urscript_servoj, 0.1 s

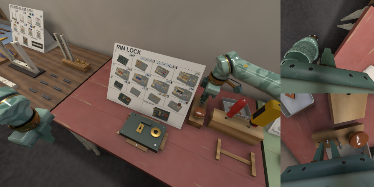R joints 75 44 -75 76 -133 97 117, 572 -310 74, 3 6 -100, -89 45 0, 22. L joints 76 77 -87 129 -135 93 -77, 358 333 98, 0 0 -100, 98 -21 0, 0. Torso joints 291. Base. Head 0 48. Camera 164 0 565, 67 0 -74, 0 -100 0
servoj([1.3164, 0.7754, -1.3046, 1.3192, -2.3209, 1.6898, 2.0403]) # right
rq_move(204) # right
servoj([1.3283, 1.3521, -1.5178, 2.2526, -2.3476, 1.6273, -1.3424]) # left
rq_move(255) # left
set_torso([0.291])
set_base([0.000, 0.000, 0.0000])
set_head([-0.0005, 0.8378])

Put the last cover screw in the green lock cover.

servoj([1.2994, 0.7674, -1.3027, 1.3062, -2.3230, 1.6706, 2.0442]) # right
set_base([0.000, 0.000, 0.0001])
